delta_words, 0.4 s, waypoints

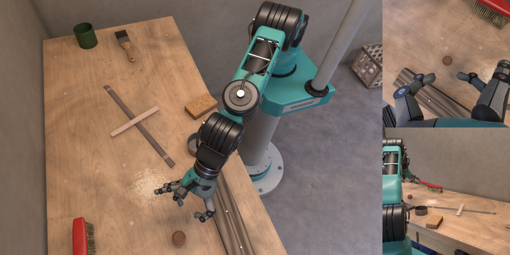R -11 669 222, -32 84 -44, -80 0 60, 35, tips 0 -26 108, 19 86 108, 0 24 110, -19 86 109. Camera 811, 0 82 58, 100 0 0

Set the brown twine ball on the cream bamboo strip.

R right 0 open 68t500464515i500500500m500537514r500501499
